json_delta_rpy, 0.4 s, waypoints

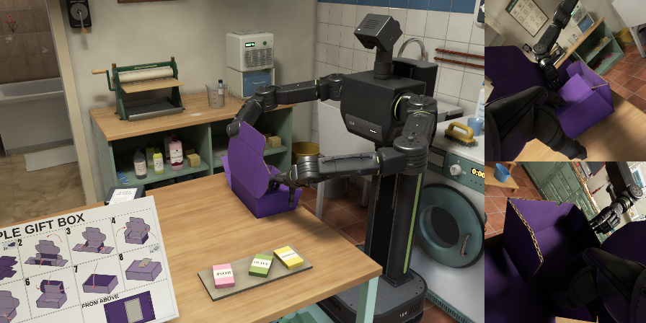R 587 -119 36, 24 0 -97, -1 100 0, 28, tips 13 18 104, 17 59 105, 4 58 105, -10 59 102, -23 61 92. L 575 115 84, 5 -24 -97, -1 97 -24, 75, tips 13 4 104, 17 -83 106, 3 -85 105, -10 -83 102, -23 -84 88. Base. Camera 1286 1137 765, -44 -80 -41, -87 49 -3

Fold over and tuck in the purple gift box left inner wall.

{"right": {"position": {"x": -2.3, "y": 2.1, "z": 70.9}, "rotation": {"roll": 2.1, "pitch": -0.4, "yaw": -2.6}, "thumb": {"thumb_x": -0.6, "thumb_y": 0.7, "thumb_z": -0.2}, "index": {"index_x": 0.0, "index_y": 0.4, "index_z": 0.5}, "middle": {"middle_x": 0.0, "middle_y": 0.1, "middle_z": 0.0}, "ring": {"ring_x": 0.0, "ring_y": 0.2, "ring_z": 0.0}, "little": {"little_x": 0.2, "little_y": -0.5, "little_z": -0.1}}, "left": {"position": {"x": 0.2, "y": 1.8, "z": -11.9}, "rotation": {"roll": 2.4, "pitch": 0.3, "yaw": 0.2}, "grip": 0.75, "thumb": {"thumb_x": 0.0, "thumb_y": 0.6, "thumb_z": 0.1}, "index": {"index_x": 0.3, "index_y": 7.5, "index_z": 1.4}, "middle": {"middle_x": 1.0, "middle_y": 13.1, "middle_z": 1.0}, "ring": {"ring_x": 0.0, "ring_y": -0.5, "ring_z": 0.0}, "little": {"little_x": 0.2, "little_y": -0.1, "little_z": 0.4}}, "base": {"forward": -0.1, "left": 0.0, "turn_left": 0.0}}
